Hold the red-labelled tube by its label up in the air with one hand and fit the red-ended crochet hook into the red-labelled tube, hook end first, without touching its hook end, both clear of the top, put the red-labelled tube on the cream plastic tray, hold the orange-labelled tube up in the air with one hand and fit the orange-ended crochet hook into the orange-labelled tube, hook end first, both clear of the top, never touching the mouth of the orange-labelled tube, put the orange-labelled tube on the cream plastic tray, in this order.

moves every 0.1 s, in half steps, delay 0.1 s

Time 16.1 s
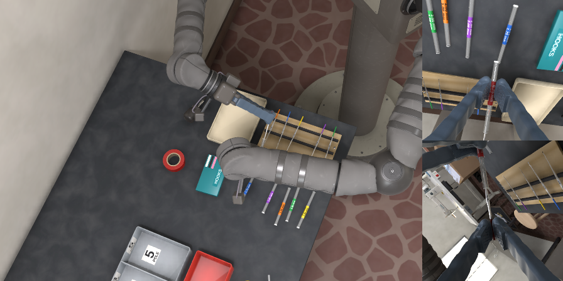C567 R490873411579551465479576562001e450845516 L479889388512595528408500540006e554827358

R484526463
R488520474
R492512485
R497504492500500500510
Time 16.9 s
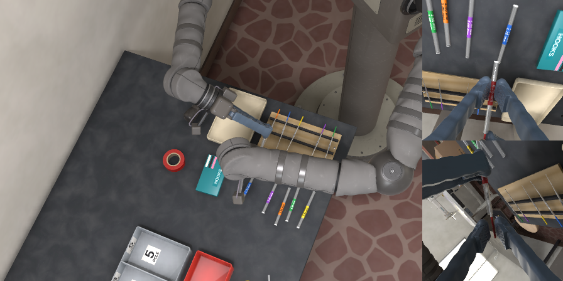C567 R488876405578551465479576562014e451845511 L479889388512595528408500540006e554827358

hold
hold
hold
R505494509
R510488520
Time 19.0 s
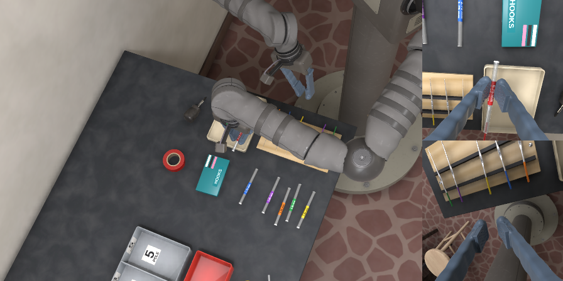C567 R516895441518595476418528549014e445834516 L464892413496600496414499552006e536828369

R528522534501494530500 L449544591467514522500e415462570
R518514522501496521500 L461562570474510516500e430472566
R511508514 L476568544484506510500e454486549
L487560522
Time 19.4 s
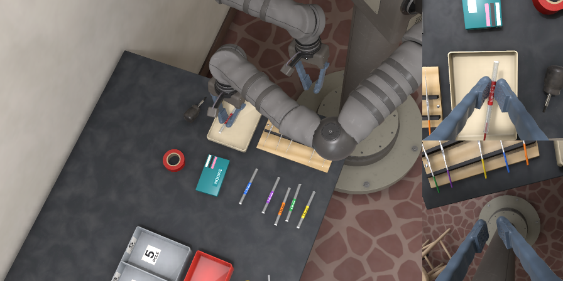C567 R520898446506597476413516547014e447831508 L457901426486597480418500557006e523823380

L494544508496502503500
L499530502
L500518500
L500510500502500501508
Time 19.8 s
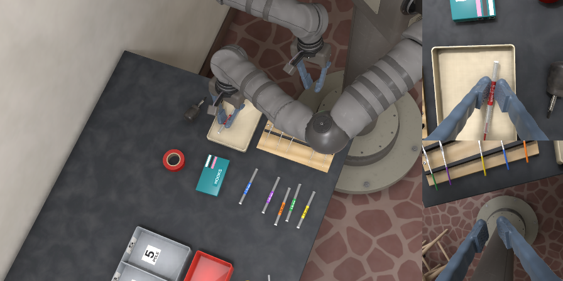C567 R520898447505597477413516547014e447831508 L456907427485596478418500558006e522824382

hold
hold
hold
hold
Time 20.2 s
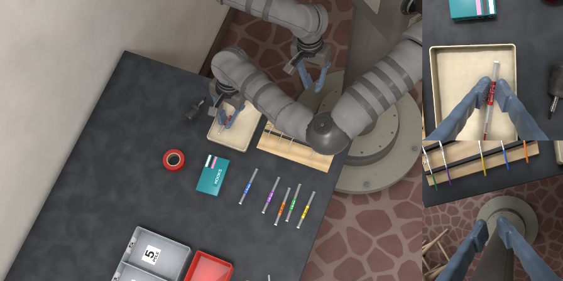C567 R520898446505597477413516547014e447831508 L456908427485597479418500558014e522825382

hold
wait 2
L500488500
L501474498
L506450487
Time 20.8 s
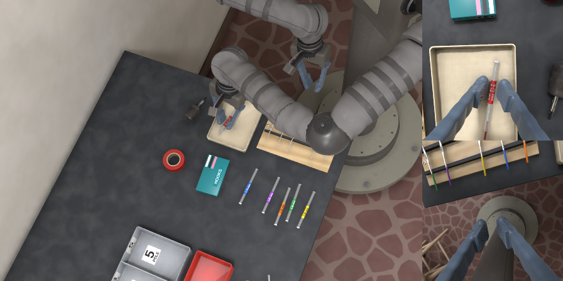C567 R520898446505597477413516547014e447831508 L456907427485597479418500558014e522824381

L514436471500498500500
L528438438500494500500
L540454408500492500500
L550474384499490497500
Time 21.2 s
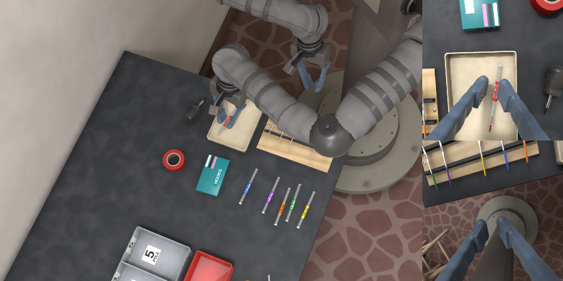C567 R520898447505597477413516547014e447831508 L459898421485596479417499556014e527817374

L555490373499490497500
L557498370501488498500
L558502368500488500500
L558502368500488500500
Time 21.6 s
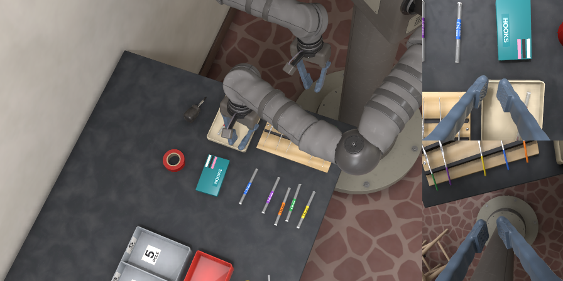C567 R520898446505597477413516547014e447831508 L468895400486597478414500551014e542816362

L557502370498490499500
L558502368498490499500
L558502368500490500500
L559506369500488500500
